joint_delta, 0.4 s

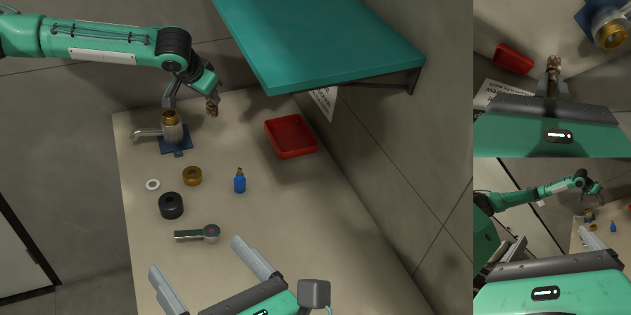R joints 13 33 -19 124 -71 62 -35, 428 -65 331, -5 100 -7, 94 2 -33, 110. L joints 63 54 -74 88 50 -65 56, 713 411 158, 46 14 -87, -28 96 1, 17. Torso joints 796. Base. Camera 330 -306 773, 37 59 -72, 84 -55 -1

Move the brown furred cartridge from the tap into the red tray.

R500500500501500500501500 L526369486326517555398483
